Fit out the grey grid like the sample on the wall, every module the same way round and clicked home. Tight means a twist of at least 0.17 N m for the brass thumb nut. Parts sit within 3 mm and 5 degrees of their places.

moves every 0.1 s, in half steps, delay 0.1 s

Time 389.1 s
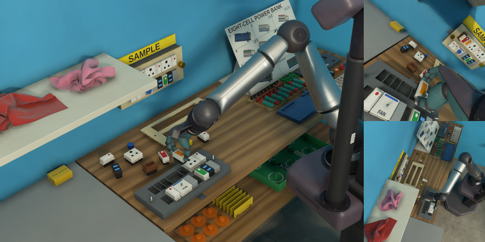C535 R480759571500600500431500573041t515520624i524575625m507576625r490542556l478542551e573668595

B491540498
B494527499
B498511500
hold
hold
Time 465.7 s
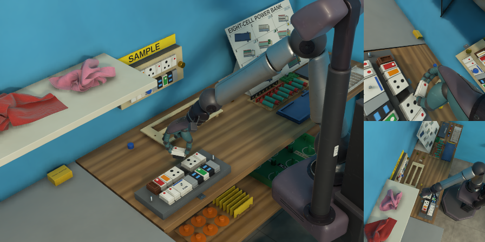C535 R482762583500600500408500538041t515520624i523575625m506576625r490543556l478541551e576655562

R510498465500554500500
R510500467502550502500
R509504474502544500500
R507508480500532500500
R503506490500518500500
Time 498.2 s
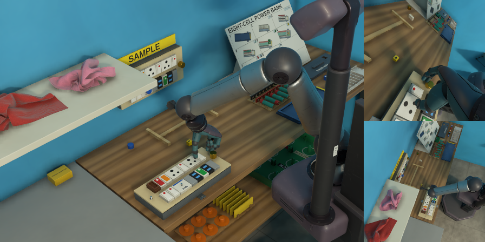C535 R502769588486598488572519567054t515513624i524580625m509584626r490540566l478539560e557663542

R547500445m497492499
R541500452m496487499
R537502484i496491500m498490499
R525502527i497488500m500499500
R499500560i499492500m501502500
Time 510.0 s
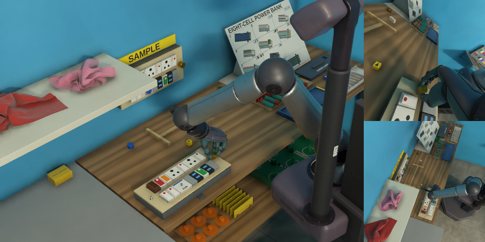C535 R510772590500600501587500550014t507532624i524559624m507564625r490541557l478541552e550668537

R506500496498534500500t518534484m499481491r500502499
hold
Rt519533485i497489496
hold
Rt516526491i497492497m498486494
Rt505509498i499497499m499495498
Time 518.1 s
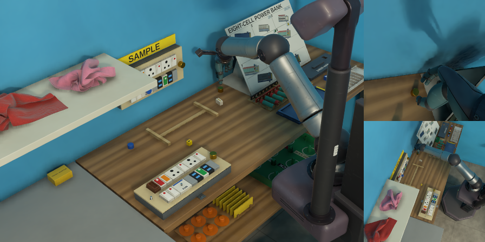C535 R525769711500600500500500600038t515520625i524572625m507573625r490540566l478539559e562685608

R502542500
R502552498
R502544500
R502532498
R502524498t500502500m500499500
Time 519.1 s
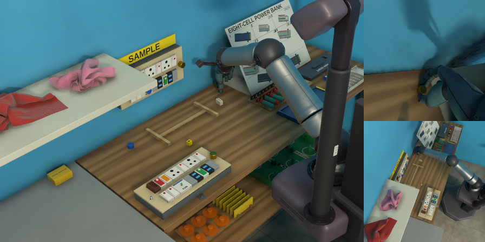C535 R525781712500600500500500600021t515529625i524565626m507565626r490540566l478539559e559690610

Rt500506497i499501499m499500498r500500498l501501498
Rt501512495i499498498m499497497r500500497
Rt501511497i499496499r500500497l501501497
Ri499494498m500493498r500500497
R502494498t500509498r500500497l500500498
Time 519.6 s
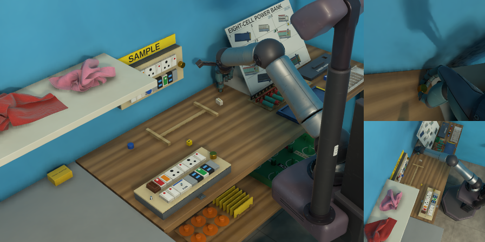C535 R525781712500600500500500600018t516532623i523565625m506565624r490540563l479540557e559690610

R502472498r500500497l500500498
R500446494t500511497r500500497l500500498
R491422474500496500500i500495499l500501498
R479418445500490500500r500501497l500501498
R461436408500482500500
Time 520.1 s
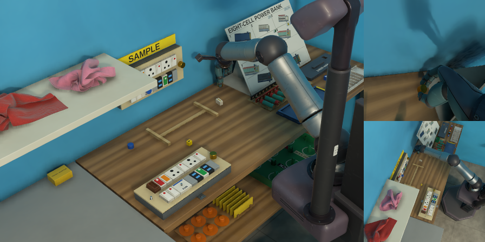C535 R524772709500600500499500600018t515531624i524564624m506564625r490540559l478541553e560686608

R450462381500476500500l500501498
R441484365500472500500r500501499
R440494361500470500500
R442496361500466500500
R444496361498462500500i499495499r499501499
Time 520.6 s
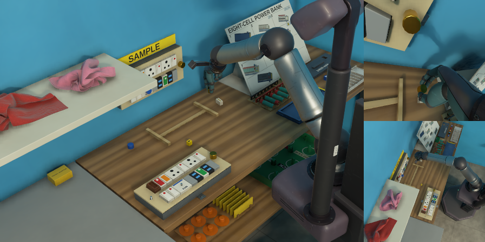C535 R512766682500600501480499598018t515531624i524564625m506564625r490542557l478542551e561672591

R446496359498456500500
R446496357498450500500
R448496357500444500500
R450496358500442500500
R452496358498438500500
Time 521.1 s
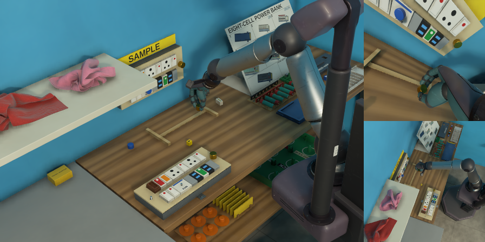C535 R500765651500600501446499584018t515531624i524564625m506564625r490543556l478542551e567663579

R452494356498434500500
R452494356498430500500
R452494356500430500500
R452494358500432500500
R452494356498432500500
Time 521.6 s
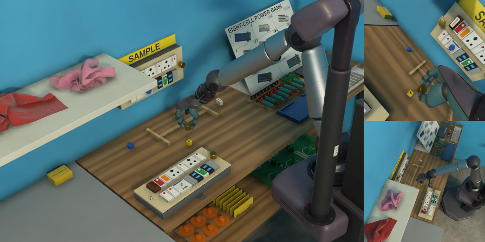C535 R489765619500600501411500547018t515531624i524564625m506564625r490543556l478542551e577659578

R450496356498436500500
R450496356498438500500e496518544
R448498357498442502500e482522539
R448498359498446502500
R446500359498450500500
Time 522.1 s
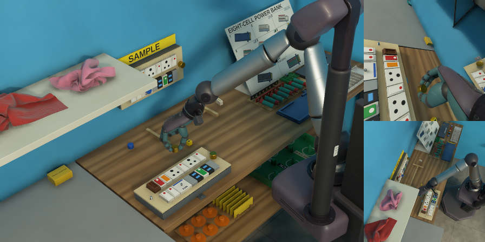C535 R478764587500600501400500500018t515531624i524564625m506564625r490543556l478542551e578661585

R446500359498454500500
R444504361498458500500
R447504365498460500500t499512497i499494499
R451504374500466500500
R458504390500470502500
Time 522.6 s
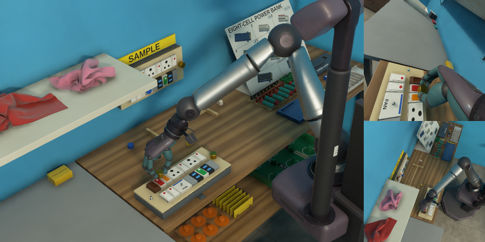C535 R465765557501600500406501467018t515531624i524563625m506564625r490543556l478542551e566667587

R467506414500476502500
R477510439498482502500
R486508465
hold
hold
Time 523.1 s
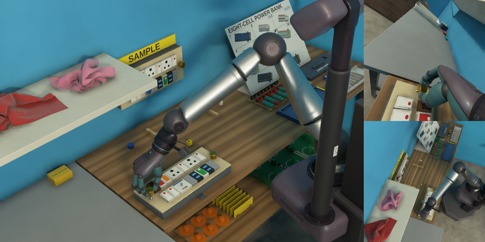C535 R459767541500600500412500453018t514531624i524563625m506564625r490543556l478542551e555672585

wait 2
Rt502512497
R506498500
R508498500
R510502499
R508506500
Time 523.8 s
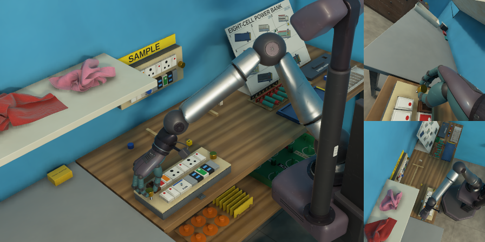C535 R459767541500600500412500453018t515531624i524563625m506564625r490543556l478542551e555672585

R504510500
R502510500
R502510500
R504508500
R504506500
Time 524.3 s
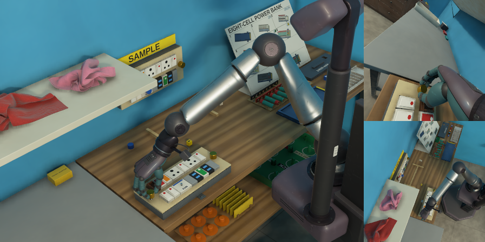C535 R460769541500600500412500453018t515531624i524563625m506564625r490543556l478542551e554673585

hold
hold
hold
R502502498
R504504498502504500500
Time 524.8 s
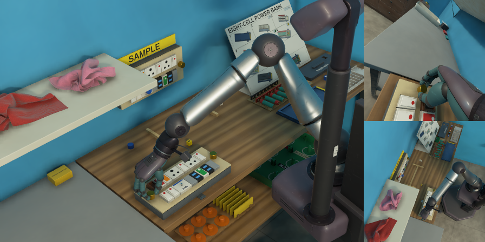C535 R460770541500600500412500453018t515531624i524563625m506564625r490543556l478542551e554673585

R504506498502528500500
R504504498502556500500e506450382
R504502498500576500500e508446345
R504500498500584500500e509460339
R502500498500586500500e508478349
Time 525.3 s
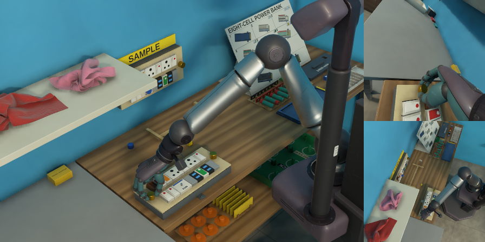C535 R460771541500600500401501484018t514532624i524563625m506565625r490543556l478542551e554666569

R502500498500590502500
R502500498502602502500t504511497i499493498m500492498e495510364
R500498498502616502500
R500500500502626502500
R500500498502622502500t502509497i499495498m500495498
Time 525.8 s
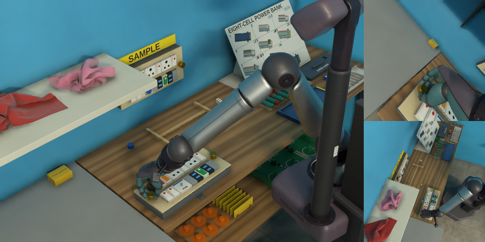C535 R460771540500600499418501557018t515531624i524563625m506565625r490543556l478542551e555665539

R502500498502586500500t500503499i500499499m500499499
R502500498t499500500i500502500m500502500
Rt500497500i500503500m500503500
Ri500503500m500503500
hold
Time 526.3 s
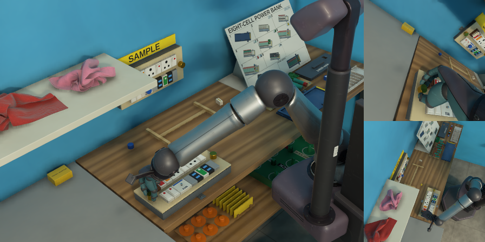C535 R459771540500600500452500588023t514529624i524566625m506568625r490543556l478542551e549672528

R502498500t500493500i500506500m500506500r500499501l500499501
R502492500t501485500i500514500m500512500r501497503l500500503
R502486500500496500500i500512500m500510500r500498506l500499504
R502482500500468496500l501497504
R504484500500434492500r500500503l501498504
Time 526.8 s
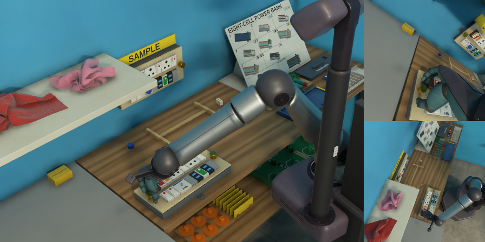C535 R459770540500600500451500587050t515515624i524579625m506580625r490540561l478541554e550671528

R506488500497412490500r500500502l501499504
R508492498497404488500r500500502
R508496498497402488500r500500502
R508496498497400488500r500500502l500500501
R508498498497400488500r500500502
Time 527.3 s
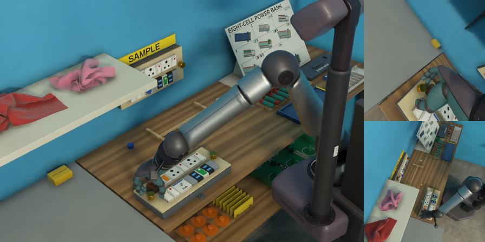C535 R461768540509600502408508538052t515513624i524580625m506580625r490540564l479539559e555665541

R506496498497400488500
R506498496497402488500
R506496496495402488500
R508494496495400488500
R508494498493406490500
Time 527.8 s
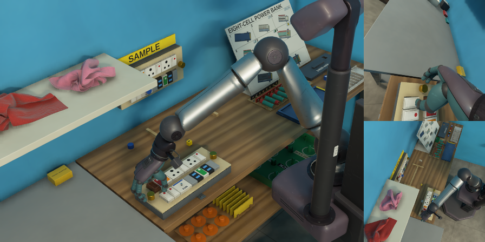C535 R462768539514598510408517464052t515513624i524580625m506580625r490540566l478539560e553667567

R506502498496434492500
R508512500e482536545
R530512502e507506524
R549506509e527486517
R535500520
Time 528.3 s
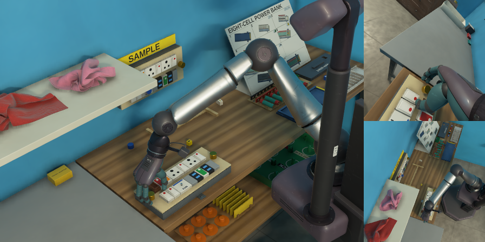C535 R464770539514598514428520433052t515513624i524580625m506580625r490540566l478539560e549676583

R506498530
R476500539
R463500550500500500500
R459502556m497494499
R463502550m497488499
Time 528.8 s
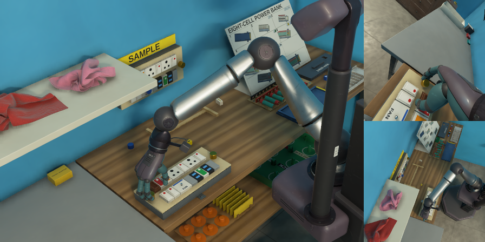C535 R465769544514598513429519432057t515513624i524581625m509589626r490540566l478539560e550677587

R467502518i497492500m499491499
R477502475i497488500m500499500
R505500438i499495500m500502500
R536498432i500500501
R562498457i500502500
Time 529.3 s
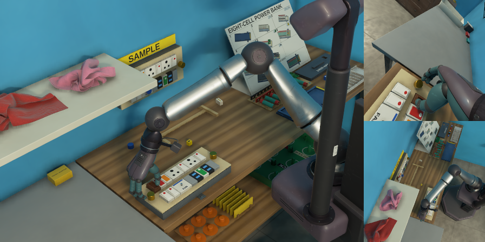C535 R459770543514598513428519433051t515513624i523578625m506579625r490540566l478539560e546680586

R567498488
R541498516i500501500
R506498530
R476500539
R461500548m499497501
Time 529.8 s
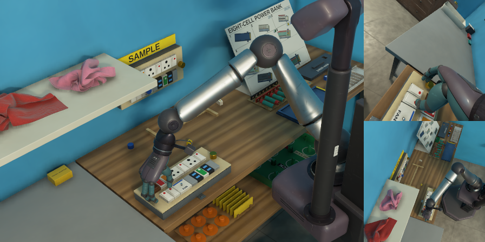C535 R468769542514598513429519432054t515513624i523581626m508583625r490540566l478539560e552674585

R457502556
R463502550m497489500
R469502518i498493500m499492499
R477502475i498489500m500499500
R505500438i499495500m501502500
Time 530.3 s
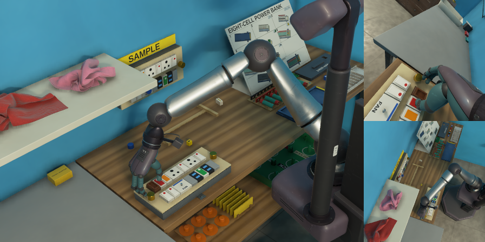C535 R459770549514598513428519433052t515513624i524581626m506578625r490540566l478539560e548680588

R535498434i500499500
R562498459i500501500
R567498488
R541498516i500501500
R506498530
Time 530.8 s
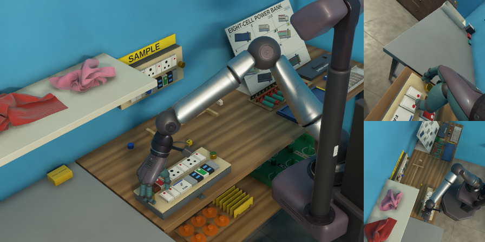C535 R467770540514598513428519433052t515513624i523579625m507581626r490540566l478539560e550675584

R476498539
R463500548m498497499
R457500556m497494499
R461504550m496488499
R467504518m498491499
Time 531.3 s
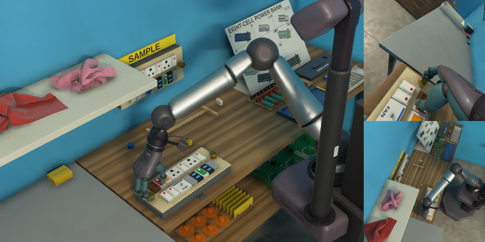C535 R462769547514598513429519432058t515513624i526589625m507582625r490540566l478539560e550677587

R477502473i498489500m500499500
R505498438
R530498432i500499500m501503501
R536498454i500501500
R523498479i500502500m500501500
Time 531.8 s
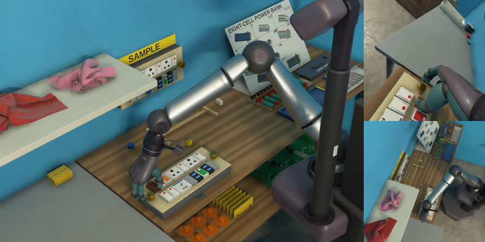C535 R461770540514598513428519433051t515513624i523579625m506580625r490540566l478539560e547678584

hold
hold
hold
R528498502
R549498509
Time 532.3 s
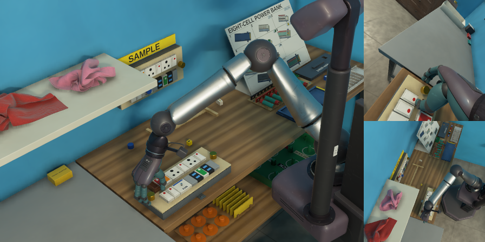C535 R463770539514598513428519433052t515513624i523580625m506580625r490540566l478539560e548677583

R537498520
R506498530
R476498539
R463500548m499497500
R459500556m497493500
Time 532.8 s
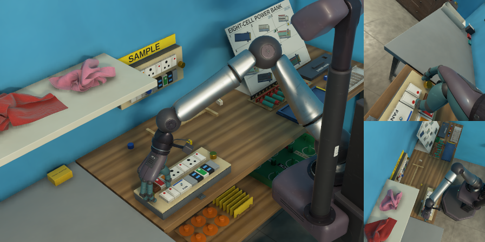C535 R466769543514598513429519432056t515513624i523580625m509588626r490540566l478539560e551675585

R463502550i500499500m497488499
R467502518i498492500m499491499e474524503
R477502473i498488500m500499500e471516484
R505500436i499496500m501502500e486496471
R536498432i500501500e508476470
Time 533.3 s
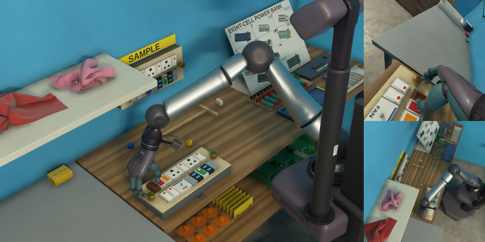C535 R458770548514598513428519433050t515513624i524580625m506577625r490540566l478539560e547680588

R562498457m500502500
R567498488
R541498516
R506498532
R476498539
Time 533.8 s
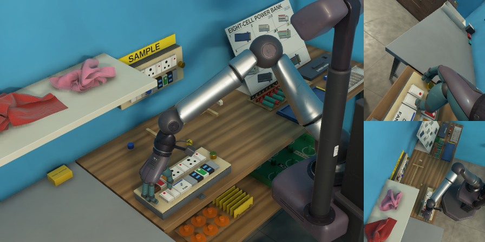C535 R468769541514598513428519433053t515513624i524580625m507582625r490540566l478539560e552674585

R461500548m499497500
R457502556
R463502550m497488499
R469502518i497493500m498491499
R477502473i498489500m500499500
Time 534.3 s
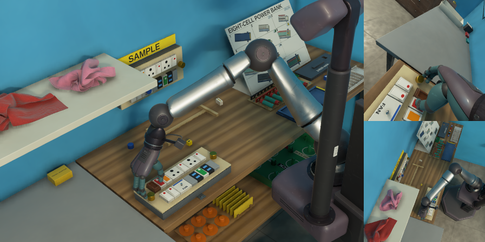C535 R460769549514598513429519433055t515513624i524587625m506579625r490540566l478539560e549679588

R505500438m501502500
R535498434i500499500
R562498459i500501500
R567498488
R541498514
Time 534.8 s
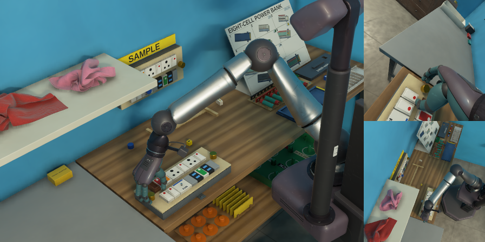C535 R463770540514598513428519433051t515513624i523579625m507580625r490540566l478539560e548677584

R506498530
R474498539
R463500548m498498500
R457500556m497495500
R463502550m496489499
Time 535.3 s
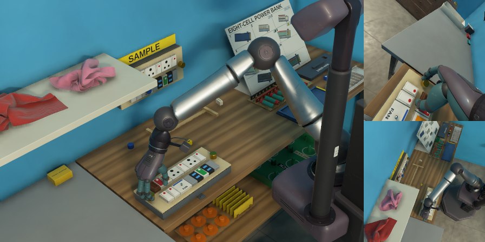C535 R465769544514598513429519432057t515513624i524580625m509589626r490540566l478539560e550676586

R467502518m498492499
R477502475i498489500m500499500
R505500438i500496500
R535498434i500500501m501502500
R562498459i500501500
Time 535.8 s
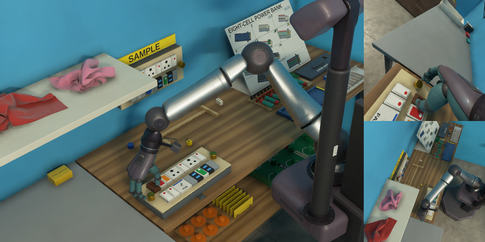C535 R459770543514598513428519433051t515513624i523579625m506579625r490540566l478539560e546680586

R567498488i500501500m500501500
R541498516
R506498530
R476498539
R463500548m499497500
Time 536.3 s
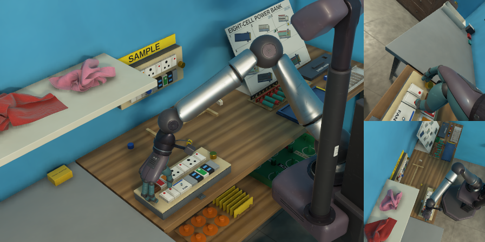C535 R468769542514598513429519432054t515513624i523580625m508584625r490540566l478539560e552674585

R457500556m497493500
R463502550m497488499
R467502518i497493500m499491499
R477502473i498489500m500499500e471516486
R505500438m501502500
